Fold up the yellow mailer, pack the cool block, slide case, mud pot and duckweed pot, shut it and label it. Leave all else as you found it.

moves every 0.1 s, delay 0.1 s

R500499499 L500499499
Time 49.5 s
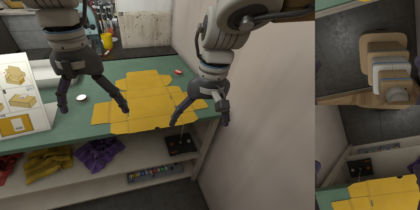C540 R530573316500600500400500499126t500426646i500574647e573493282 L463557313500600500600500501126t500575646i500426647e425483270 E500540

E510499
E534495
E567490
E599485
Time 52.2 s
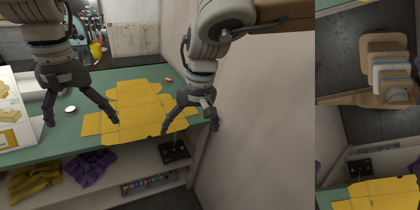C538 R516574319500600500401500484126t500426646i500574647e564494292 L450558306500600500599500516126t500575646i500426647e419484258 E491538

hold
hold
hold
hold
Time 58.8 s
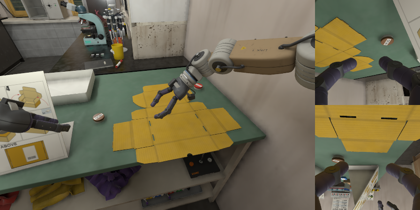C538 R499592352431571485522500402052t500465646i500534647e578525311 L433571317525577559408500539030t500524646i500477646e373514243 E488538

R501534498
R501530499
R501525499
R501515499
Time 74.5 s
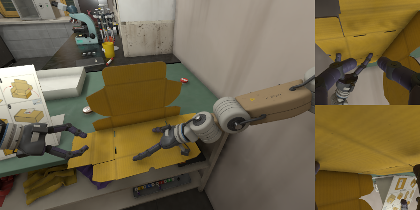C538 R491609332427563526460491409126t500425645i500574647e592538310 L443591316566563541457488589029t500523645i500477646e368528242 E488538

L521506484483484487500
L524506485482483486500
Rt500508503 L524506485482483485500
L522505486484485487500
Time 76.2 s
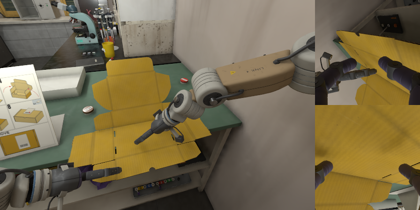C538 R491606341450583527439489421091t500444646i500551647e574523311 L471600298571554546433571520029t500523646i500477646e371541250 E488538

R497496522492514482500t500508500i500495500 L525512490486486488500
R497500520494513485500t500508500 L526518495489489491500
R499507511497508491500t500501500i500499500 L524522502494494495500
R500513502t500504500i500487499 L520522506
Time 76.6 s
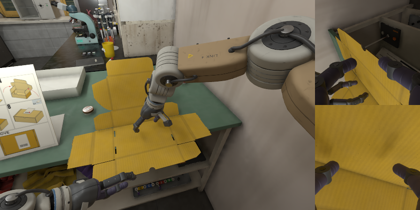C538 R490605351479595523422498437073t500453646i500543647e550520307 L481606294569552550445583489029t500523646i500477646e378551258 E488538

R502513500t500501500i500499500 L512513505
R501510499t500504500
R501505498t500503500
Rt500503500i500506501 L500500500500500500500
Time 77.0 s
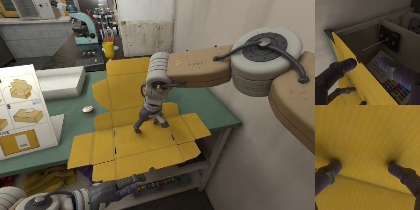C538 R490610352481595524421500439065t500456646i500537646e547524307 L486612296570552550447584488029t500523646i500477646e383558261 E488538

Rt500504500
Ri500507501
R500505498i500508501 L500499501
Rt500504501i500508502 L497499510
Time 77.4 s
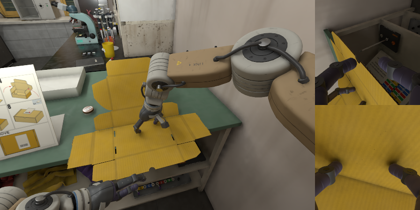C538 R490610353481595524421500439065t500457646i500538645e547524308 L486612296570552550447584487029t500523646i500477646e383558261 E488538

Ri500508502 L495499520e502488505
Ri500509502 L494499523
Rt500504500 L494496520
Ri500510502 L497485512502502503500
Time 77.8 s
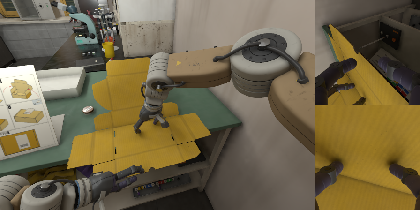C538 R490610353482595524421500439064t500458647i500539646e547524308 L484613304570551550447584487029t500523646i500477646e383555262 E488538

L500474506503504507500
L500469508504505509500
Ri500509501 L500470513505506510500
L499474519505507510500e511460509
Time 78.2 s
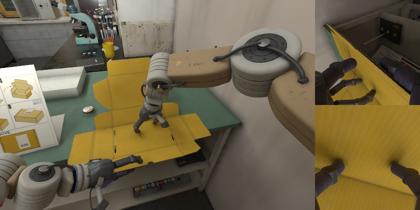C538 R490610353481595524421499439065t500460646i500541647e547524308 L483604308568555549440580493031t500525646i500477646e384544265 E488538

Rt500501499 L497478524505508510500e512465507
L496484528503506510500t500498500
Rt500500499 L495490529501504508500t500497500
Rt500499500 L494497530500502506500
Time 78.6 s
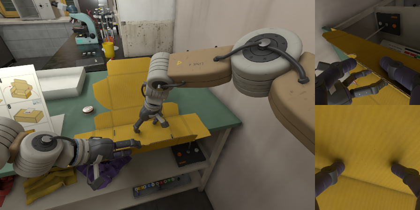C538 R490610353481595524421499439064t500461645i500541647e547524308 L481596318564563545429570504031t500525646i500477646e389529268 E488538

L494502526499501505500
Rt500498501 L499499503500500501500
L505495479502499497500
Rt500497501 L508500467502497494500e488510493
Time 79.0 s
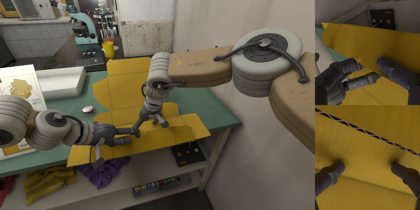C538 R490610353481595523421499439064t500460646i500541647e547524307 L480595323562565544427568504026t500520646i500477646e389529268 E488538

L506506464500496492500t500503501e487516493
Rt500496500 L494504464499496493500t500503500e479515485
L481499465499498496500t500502500e472509475
Ri500509501 L475494464e471500470
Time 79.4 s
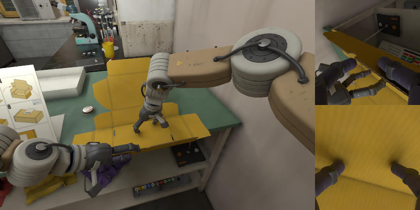C538 R490610353481595524421499439065t500459646i500541647e547524307 L479597308565559548433574500029t500523646i500477646e381534261 E488538

Rt500497501 L476491464e473498468
Rt500498501 L486492477
L496497491
hold
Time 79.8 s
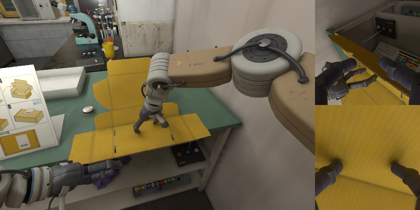C538 R490610353481595524421499439067t500457646i500541647e547524308 L471594297566558548434575500030t500524646i500477646e373533252 E488538

Rt500499500
R501504497t500499500i500509501 L501496499500501501500t500506500i500493500
R502495497500499499500 L499483499501506507500t500518500i500482500
R505484497500496499500 L498471499503511513500
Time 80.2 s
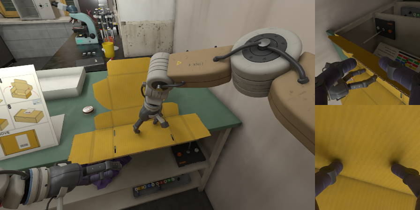C538 R490610352481595523421499439069t500457646i500543647e547523307 L471593297566559546432574501036t500527646i500474646e374529252 E488538

R517476498500486498500t500501500i500501500 L497467501503514517500
R529475498499476498500i500494499 L497470506503514518500i500494500
R534478499498471499500i500492499 L500480516503514518500
R535481499498470499500 L501491526503515518500e530474517
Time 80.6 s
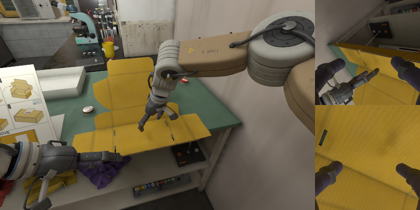C538 R498600352478596518439501421072t500457646i500546647e559515308 L469581299558572537419555520065t500541646i500460646e381511253 E488538

R537486500499470502500 L502498532503514517500e533480521
R537491502500471507500 L502502533503513516500e534486522
R537500504501474513500 L502504532504513516500
R537508505500476518500e551527504 L502504533504513516500
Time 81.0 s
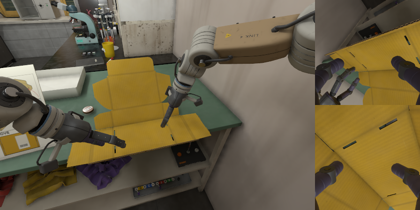C538 R513595352467594506479498402067t500458646i500542647e577513307 L469581312546584529414533540066t500542646i500459647e396504261 E488538

R536513507500478522500e545538504 L503504533504512516500
R534516509500481523500 L502503533504512515500
R532517509500481524500 L501504533504512515500
R529516508500483523500 L501506531504511514500
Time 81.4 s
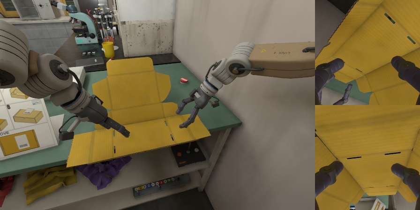C538 R528602356439578490512497401067t500458646i500542647e592529308 L469584327530592526419511558066t500542646i500459647e413502269 E488538

R519510504500489514500 L504515527503507509500
L507525522
L506531520
L506531518
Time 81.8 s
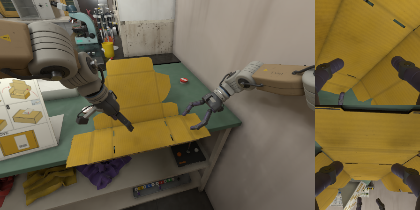C538 R534605357428567481526500403067t500458646i500542647e591537309 L470590338522594525424501565066t500542646i500459647e423507274 E488538

L505530512
L502527504
L500524500
L499520499
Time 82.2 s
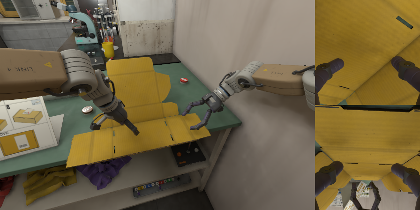C538 R534605357428567481526500403067t500458646i500542647e592536309 L473605344522594526424500565066t500542646i500459647e429519280 E488538

L499515498500500500500
L499510498
L499505498
hold
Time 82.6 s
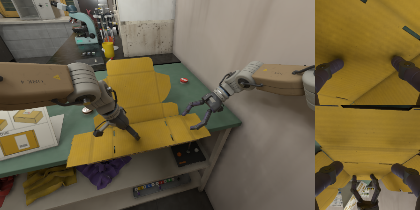C538 R534605358428567481525500403067t500458646i500542647e592537310 L473610344523594526424500565066t500542646i500459646e429522281 E488538

hold
Li500500501
L499505498
R499498498
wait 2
R499498499 Li500500502
Rt500491500i500509500
Rt500470497i500530498
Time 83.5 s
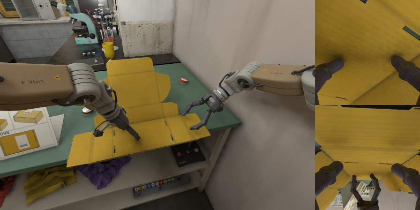C538 R534605358428567481525500403068t500457646i500542647e591537310 L473610345523594526424500565066t500542646i500459646e429522281 E488538

Rt500453489i500545491 Lt500500501
Rt500452481i500551482
Ri500536483
Rt500485489
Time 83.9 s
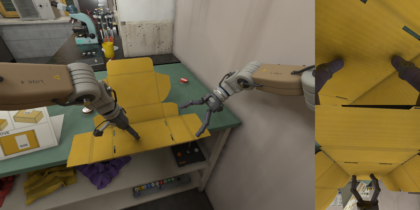C538 R534605358428567481525500403126t500407634i500590637e591537310 L473610345523594526424501565066t500542646i500459647e429522281 E488538

Lt500501500
Ri500502498
Rt500499498
R499500498
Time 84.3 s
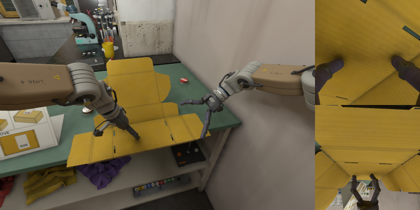C538 R534605358428567481525500403126t500398627i500602629e591537310 L473610345523594526424501565066t500542646i500459647e429522281 E488538

R499510498
R497520498
R490517497
R483510495
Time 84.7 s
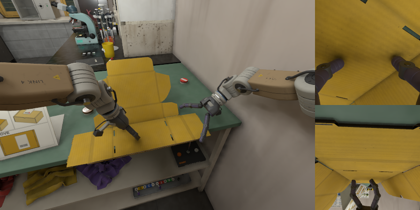C538 R532612357428567481526500403126t500398626i500603629e589541311 L473610345523594526424501565066t500542646i500459647e429522281 E488538

R478504493
R476500492
R475498492
R472498491i500498502 Li500498501
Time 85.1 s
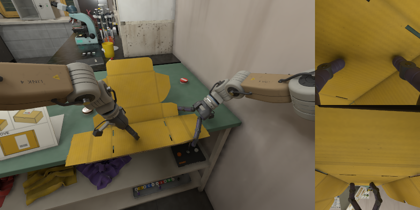C538 R524613355428567481525500403126t500398626i500604627e588542311 L472610345523594526424501565065t500544646i500461647e428522281 E488538

R471498491i500497502 Lt500498500i500495501
R473498492 Li500493501
R475498492t500501500i500496503 Lt500497500i500491501
R477498492 Lt500496500i500490501
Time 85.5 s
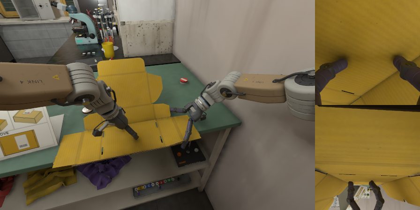C538 R514613353428567481525499403126t500398626i500602629e584542312 L472610345522594526424500565063t500544646i500464646e428522281 E488538

R484498494 Li500489501
Lt500496500i500488501
Li500488501
Ri500501499 Li500487501
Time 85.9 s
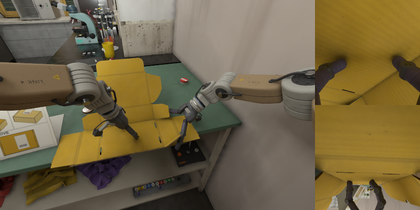C538 R511613351428567481525500403126t500400627i500601630e584542312 L472610345522594526424500565063t500543646i500463646e429522281 E488538

R498498498t500505506i500494504 Lt500496500
R498495498 Li500486501
R498491497501500499500t500505505
R499489497501500498500t500505503i500499500 Li500486502
R499488498t500511507i500487508 Li500486502
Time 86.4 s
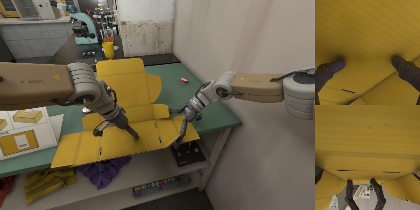C538 R510611351428567482525500403126t500404632i500595633e585540311 L472610345522594526424500565065t500542646i500460646e429522281 E488538

R499489498500499498500t500521511i500471514
R499488498t500527512i500458516
R500488498501500498500t500519507i500468510 Li500486501
R500488498501500498500t500523509i500470507
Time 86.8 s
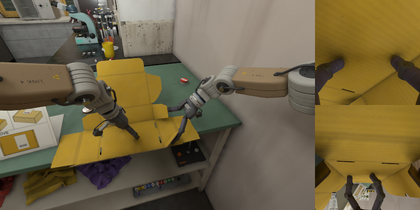C538 R510607351430569481526500403124t500427644i500567647e585536311 L472610345523594526424501565064t500541646i500460647e429522281 E488538

R500489498t500511506i500491504 Li500486501
R500489498500500499500t500487496i500515496 Lt500500501
R499493498500500499500t500479491i500525492
Rt500479490i500525491
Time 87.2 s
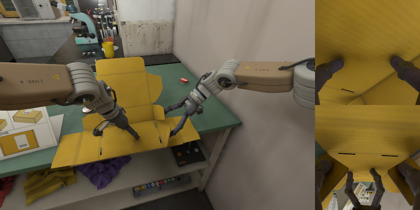C538 R511603351431570482525500403113t500431647i500561649e585533311 L472610345523594526424501565065t500540646i500458647e429522281 E488538

Rt500489494i500517493 Lt500501500
Rt500493496i500511494
Rt500517506i500485505
R500498499t500521508i500484506 Lt500501500
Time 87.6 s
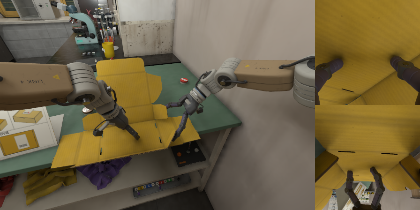C538 R510603351431571482526500403126t500414639i500582641e585533311 L472610345523594526424501565066t500540646i500458647e429522281 E488538

Rt500519507i500485506 Lt500502500i500489500
hold
Ri500497501
Lt500502500
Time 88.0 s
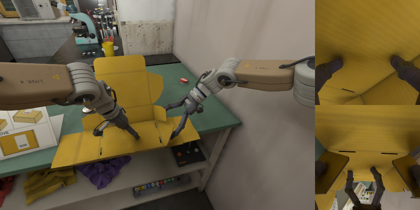C538 R510603351431571482526500403119t500433646i500569646e585533311 L472610345523594526424501565066t500541646i500458647e429522281 E488538

hold
R499500498t500501500 Lt500503500i500490500
R499501498t500494498i500505499
R499502498t500479491i500520492
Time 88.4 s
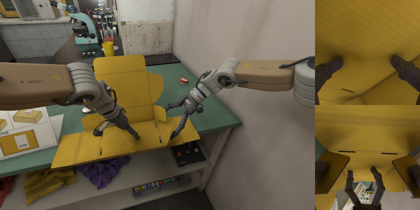C538 R510603351431571482525500403118t500434646i500569646e585533311 L472610345523594526424501565067t500541646i500458647e429522281 E488538

R498505499500500501500t500469483i500531484
R498507499500501501500t500471482i500529483 Li500491501
R499510498500501501500t500482486i500519487
R499512498500501502500t500493494i500507494
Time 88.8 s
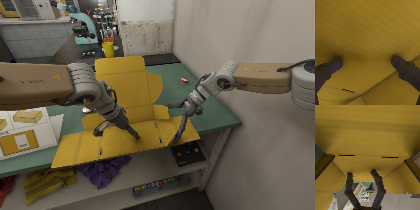C538 R510605351431570482525500403126t500405632i500595634e585535311 L473610345523594526424501565067t500541646i500457646e429522281 E488538

R499512499499501502500t500499499 Li500492501
R499510499500501502500
R498508498500501501500
R499506499500501501500i500501499 Lt500503501
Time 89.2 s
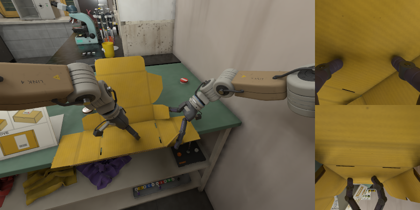C538 R510611351428568482524500403126t500399626i500601629e585540312 L473610345523594526424501565067t500542646i500458646e429522281 E488538

R499503499 Li500492501
R500501499
Li500493501
hold
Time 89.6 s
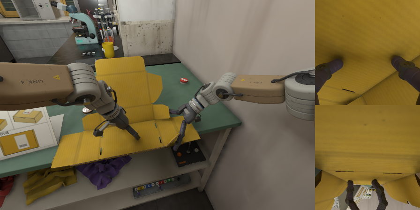C538 R509613351428567483523500403126t500399626i500601630e585542312 L473610345523594526424500565067t500542646i500458646e429522281 E488538

hold
R498498498
R495498498
R494499498 Li500493501
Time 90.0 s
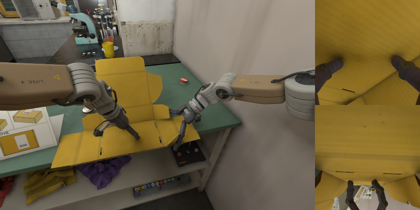C538 R509613351428567483523500403126t500399626i500601630e585542312 L473610345522594526424500565067t500542646i500458646e429522281 E488538

R494499498i500502499
R494499497i500502498 Li500494501
R494499497i500502499 Lt500503500
R493498497
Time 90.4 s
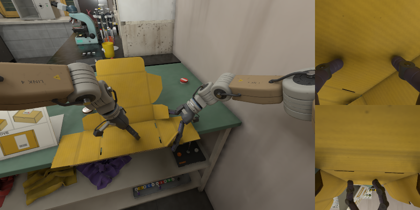C538 R507613350428567483523500403126t500399626i500603628e584542312 L473610345522594526424500565067t500542646i500458646e429522281 E488538

R493498497
R494499498i500499500 Lt500502500
R495499498
R494499497i500499500
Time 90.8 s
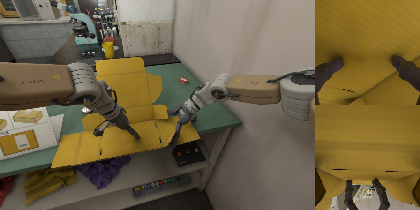C538 R505613350428567483523500403126t500399626i500604628e583542312 L473610345523594526424501565067t500542646i500458646e429522281 E488538

R494499497
R494499497
R494498498
R494498497i500502498 Li500495501
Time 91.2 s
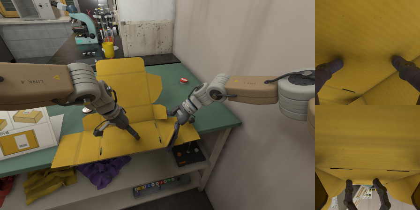C538 R502613349428567483523500403126t500399626i500601630e582542312 L473610345523594526424501565067t500542646i500458646e429522281 E488538

R494499497
R494499497i500503498 Lt500501500
R493499498i500503497
R493499498i500503498 Li500495502
